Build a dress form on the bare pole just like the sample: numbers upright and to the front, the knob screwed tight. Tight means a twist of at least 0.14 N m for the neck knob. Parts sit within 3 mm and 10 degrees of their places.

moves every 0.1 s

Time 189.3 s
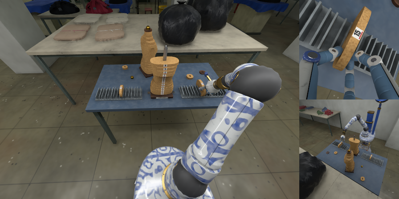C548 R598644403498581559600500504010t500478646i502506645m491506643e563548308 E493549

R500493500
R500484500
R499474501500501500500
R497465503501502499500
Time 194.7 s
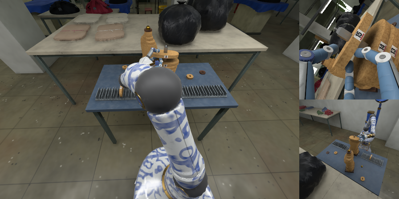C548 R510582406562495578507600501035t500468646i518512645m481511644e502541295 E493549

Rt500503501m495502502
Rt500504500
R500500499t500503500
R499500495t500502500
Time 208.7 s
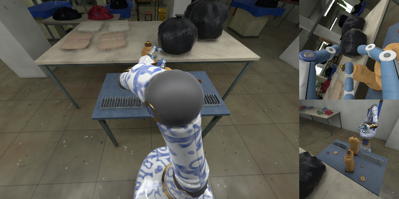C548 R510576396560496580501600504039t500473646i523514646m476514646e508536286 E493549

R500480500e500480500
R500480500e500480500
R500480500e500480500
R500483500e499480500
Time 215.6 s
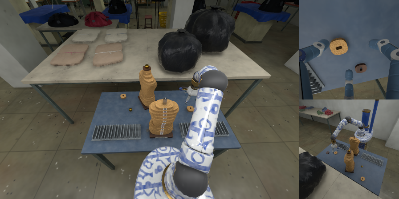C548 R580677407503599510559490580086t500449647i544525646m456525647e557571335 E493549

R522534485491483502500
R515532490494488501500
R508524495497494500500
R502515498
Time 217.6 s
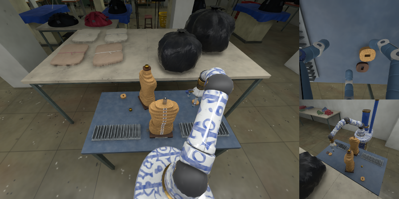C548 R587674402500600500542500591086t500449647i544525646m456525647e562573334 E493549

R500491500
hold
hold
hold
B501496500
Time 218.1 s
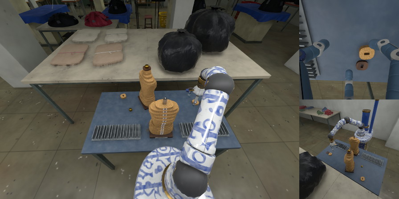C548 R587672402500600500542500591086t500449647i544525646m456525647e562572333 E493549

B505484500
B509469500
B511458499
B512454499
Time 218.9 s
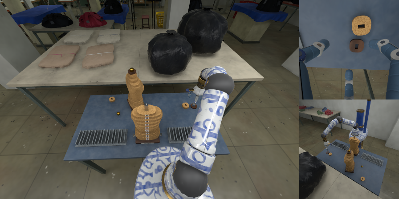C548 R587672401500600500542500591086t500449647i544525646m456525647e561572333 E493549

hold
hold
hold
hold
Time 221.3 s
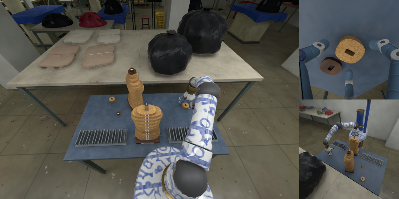C548 R577696410500600500482500598086t500449647i544525646m456525647e562589342 E493549

R500511500
R501508500
R500504500
hold
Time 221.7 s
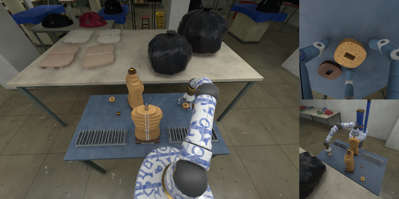C548 R577699410500600500482500598086t500449647i544525646m456525647e562592343 E493549

R500500500
Rt500503500i497499500m502499500
Rt500505500i496497500m504498500
Rt500505500i496497500
Rt500505500i496497500m504498500
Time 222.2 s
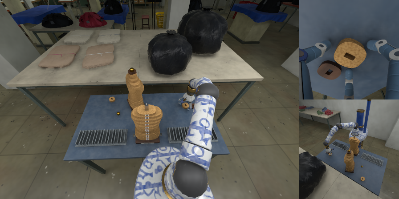C548 R577699410500600500482500598077t500454647i540523646m459524647e562592343 E493549

Rt500505500i496498500m504497500
Rt500505500i496498500m504497500
Rt500505500i496498500m504498500
Rt500505500i496498500m505498500
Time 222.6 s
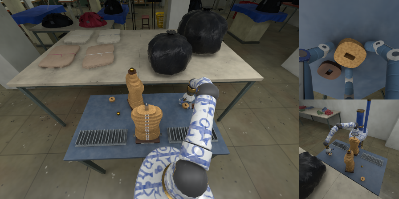C548 R577699410500600500482500598066t500460647i536520647m463521647e562592343 E493549

Rt500505500i496498500m505498500
Rt500505500i496498500m504497500
Rt500505500i496498500m504497500
Rt500505500i496498500m504497500
Rt500504499i494497499m506497499
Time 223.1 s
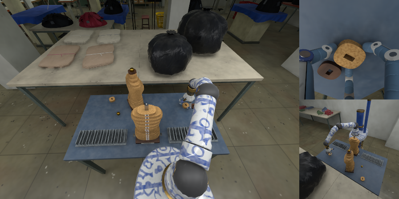C548 R577699410500600500482500598056t500466647i532519647m468519647e562592343 E493549

Rt500512496i485491495m515491495
Rt500519493i476486490m524486490
Rt500520493i475485489m526485489
Rt500519493m525486489
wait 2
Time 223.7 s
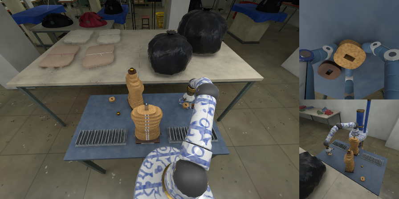C548 R577699410500600500482500598054t500467646i531518646m469518646e562592343 E493549

R500494500m524486490
R499486499500501500500
R494477498500504498500
R487468497500508495500
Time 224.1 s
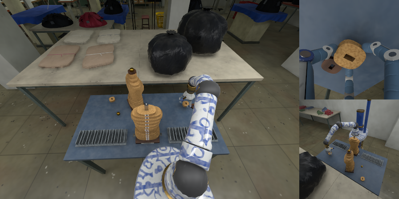C548 R576692409503600500486500599054t500467646i531518646m469518646e560587342 E493549

R476463493500514492500
R467461490499519490500
R462460487499522490500
R460459484499524490500
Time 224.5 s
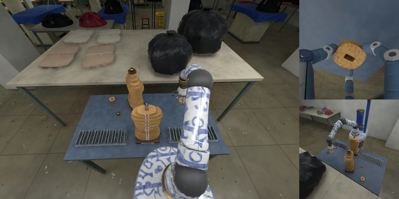C548 R562675404516599497515500599054t500467646i531518646m469518646e545571338 E493549

R460459481500525491500
R460458479501525492500
R461458477501524493500
R461458476501523494500
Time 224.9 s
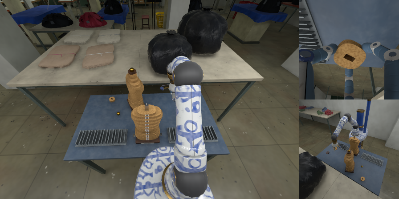C548 R545656395526596492549494587054t500467646i531518646m469518646e528558330 E493549

R462458475502523495500
R463458474502522497500
R464458472502521498500
R465458472503521499500
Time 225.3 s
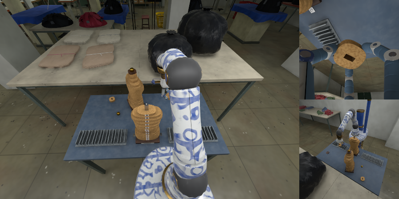C548 R530638383527596488574487566054t500467646i531518646m469518646e520548317 E493549

R464459471504520500500
R465460471504520501500
R465460470504519503500
R465460469504518504500
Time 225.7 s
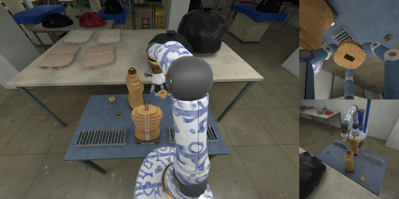C548 R514620370521597489590485541054t500467646i531518646m469518646e518539302 E493549

R466460466504518505500i475487490m525487490
R468461464504518507500
R470464461505517508500
R473469459506515508500
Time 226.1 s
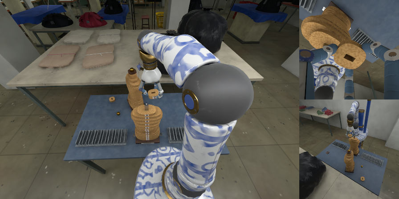C548 R500604354509599494598492515054t500467646i531518646m469518646e523533285 E493549

R478479460506512508500
R484490466505509507500
R490500480502505504500
R496505492500502502500
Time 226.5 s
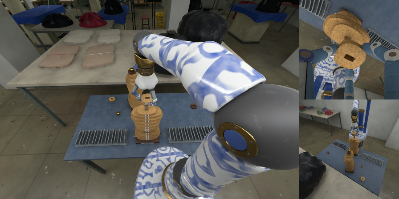C548 R494601343501600500600499504054t500467646i531518646m469518646e531531271 E493549

R499505498
R500501499
hold
hold
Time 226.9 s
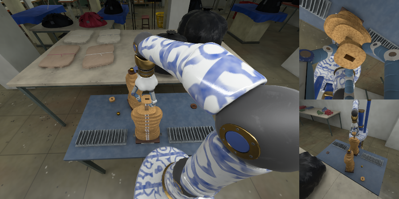C548 R494602342500600500600500504054t500467646i531518646m469518646e531531270 E493549

R499502501
R499504501
R498506501
R498508501
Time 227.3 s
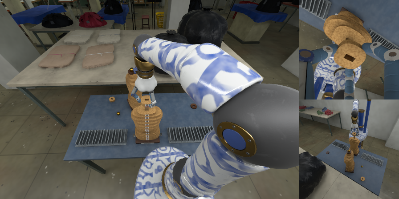C548 R493604343500600500600500504054t500467646i531518646m469518646e531531271 E493549

R498510501
R499511501
R500511501
R500512500
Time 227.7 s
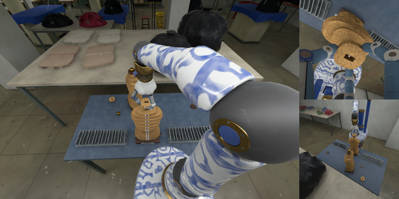C548 R493609343500600499600500504054t500467646i531518646m469518646e530531272 E493549

R500513500
R500515500
R500516500i474487490m525488490
R500516500
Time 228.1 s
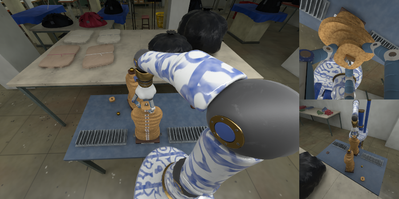C548 R493616343500600500600500504054t500467646i531518646m469518646e529531273 E493549

R500513501
R500509500t500514495i480490493m520491493
R500505501t500505499i493496499m507497499
Rt500499500i501500500m499500500
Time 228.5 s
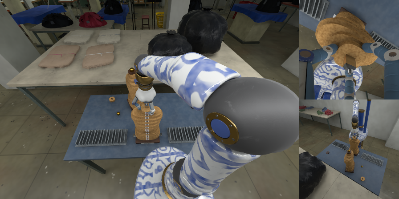C548 R493620343500600500600500504055t500467646i532519647m468519647e529531274 E493549

R500500500t500499500i501500500m499500500
Rt500498500i502501500m499500500
Rt500498500i502501500m499501500
Rt500493500i505503500m496503500
Rt500489500i508504500m491505500
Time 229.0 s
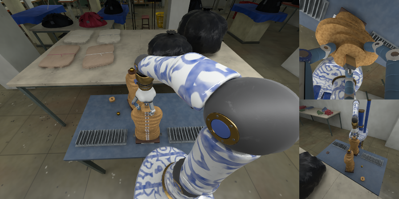C548 R493620343500600500600500504065t500461646i536521647m465521647e529531274 E493549

Ri506503500m493504500
Rm496502500
Rt500498500
hold
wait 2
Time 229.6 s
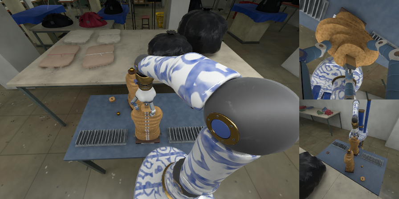C548 R493620343500600500600500504078t500454646i540523647m459524647e529531274 E493549

R500495500
R500488500
R500479500
R500470500
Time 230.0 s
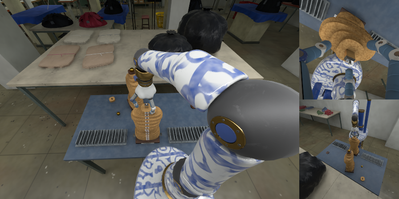C548 R493613343500600500600500504078t500454646i540523647m459524647e529531273 E493549

R500463500
R501461500499500500500
R501467500
R500476500
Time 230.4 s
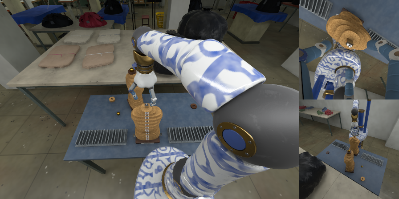C548 R493597343500600500600500504078t500454646i540523647m459524647e531531271 E493549

R500488500
hold
R500500500
hold
hold
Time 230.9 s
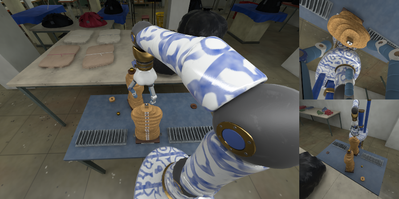C548 R493596343500600499600500504078t500454646i540523647m459524647e531531271 E493549

B503504503
B507513508
B512523514
B516531520
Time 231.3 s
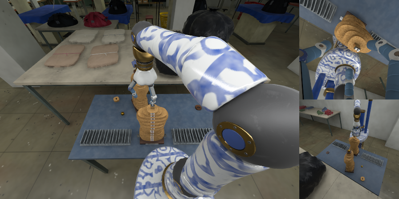C548 R493596343500600499600500504078t500454646i540523647m459524647e533531270 E493549

B520539525
B523546530
B526552533
B528556535
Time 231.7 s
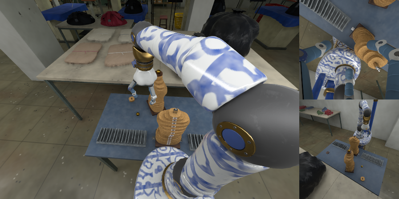C548 R493596343500600499600500504078t500454646i540523647m459524647e534531270 E493549

B529558537
B530560538
B530560538
B529558537
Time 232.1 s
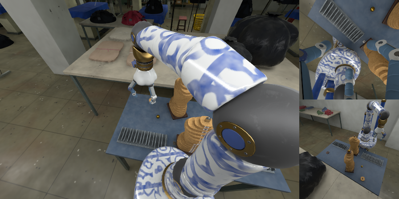C548 R493596343500600499600500504078t500454646i540523647m459524647e534531269 E493549

B526553534
B524548530
B521542527
B518534522
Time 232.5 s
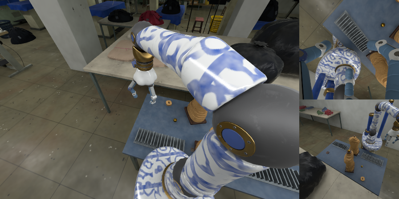C548 R493596343500600499600500504078t500454646i540523647m459524647e533531270 E493549

B514526516
B509517511
B504507505
hold
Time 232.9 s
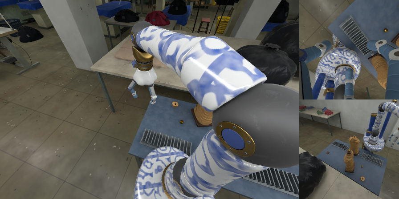C548 R493596343500600499600500504078t500454646i540523647m459524647e531531271 E493549

hold
hold
R503504508499500501500t500498500i502501500m498501500
R509510517497500502500t500495500i504502500m497502500
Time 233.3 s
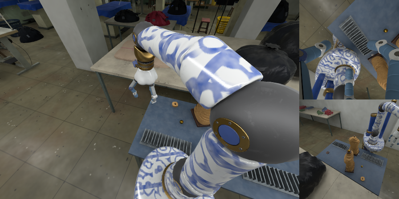C548 R494597345499600498600501504080t500452646i541524647m458524647e530531272 E493549

R516519530495500502500t500496500m497502500
R522526539495500503500
R527532542495500504500i501501500
R530535541496500505500
